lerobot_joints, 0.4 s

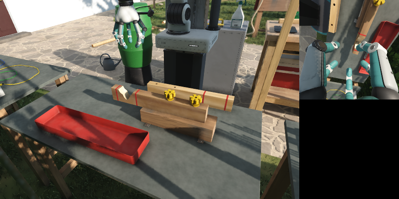R joints 8 4 112 0 64 29, 498 -61 341, 0 0 -100, 80 -60 0, 74, tips 0 -52 147, 41 -13 147, 24 34 147, -24 34 147, -40 -13 147. Torso joints 719. Base. Camera 1178 403 584, -72 -41 -56, -46 89 -6
{"j1.pos": 8.0, "j2.pos": 3.7, "j3.pos": 112.4, "j4.pos": -0.1, "j5.pos": 63.9, "j6.pos": 29.2, "grip.pos": 47, "thumb_x.pos": 0.0, "thumb_y.pos": -51.8, "thumb_z.pos": 147.0, "index_x.pos": 40.7, "index_y.pos": -13.0, "index_z.pos": 147.0, "middle_x.pos": 24.4, "middle_y.pos": 33.9, "middle_z.pos": 147.0, "ring_x.pos": -24.5, "ring_y.pos": 33.9, "ring_z.pos": 147.0, "little_x.pos": -40.4, "little_y.pos": -12.9, "little_z.pos": 147.0, "t1.pos": 719.3, "forward.pos": 0.0, "left.pos": 0.0, "turn_left.pos": 0.0}

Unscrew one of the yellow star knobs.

{"j1.pos": -1.8, "j2.pos": 8.8, "j3.pos": 111.2, "j4.pos": 0.0, "j5.pos": 59.8, "j6.pos": 77.2, "grip.pos": 31, "thumb_x.pos": 0.0, "thumb_y.pos": -34.5, "thumb_z.pos": 143.1, "index_x.pos": 22.3, "index_y.pos": -7.4, "index_z.pos": 141.0, "middle_x.pos": 13.6, "middle_y.pos": 19.6, "middle_z.pos": 141.0, "ring_x.pos": -13.7, "ring_y.pos": 19.6, "ring_z.pos": 141.0, "little_x.pos": -22.0, "little_y.pos": -7.8, "little_z.pos": 141.0, "t1.pos": 719.3, "forward.pos": -0.1, "left.pos": 0.1, "turn_left.pos": 0.0}
